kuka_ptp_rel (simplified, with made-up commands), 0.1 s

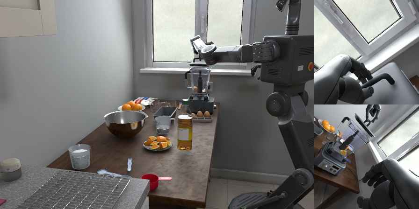R joints -20 55 15 139 41 -47 11, 387 -290 297, 46 4 -89, 81 39 44, 31, tips 15 23 124, 21 70 126, 4 70 125, -13 71 121, -27 72 109. L joints 82 6 -58 42 86 -46 -28, 704 -41 418, 27 -33 -90, -58 70 -43, 7, tips 14 -36 124, 24 -58 125, 6 -58 125, -10 -43 56, -22 -42 51. Torso joints 392. Base. Camera -845 1487 653, 78 -57 -26, -59 -81 -1

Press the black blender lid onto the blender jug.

R: GRIP(31.1)
L: PTP_REL {A1 0.23, A2 -0.45, A3 0.29, A4 -1.18, A5 0.59, A6 -1.16, A7 0.17}
L: GRIP(0.0)
